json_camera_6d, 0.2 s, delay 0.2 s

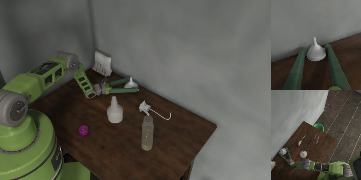R -29 -37 1792, 84 -14 52, 50 57 -66, 93. Camera 1170, 0 -76 -66
{"arm": {"position": [-0.029, -0.037, 1.792], "rotation": [0.208, -0.813, -0.544, 0.499, 0.567, -0.656], "gripper": 0.093}}

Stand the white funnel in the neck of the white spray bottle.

{"arm": {"position": [-0.029, -0.050, 1.778], "rotation": [0.191, -0.836, -0.514, 0.498, 0.534, -0.683], "gripper": 0.088}}
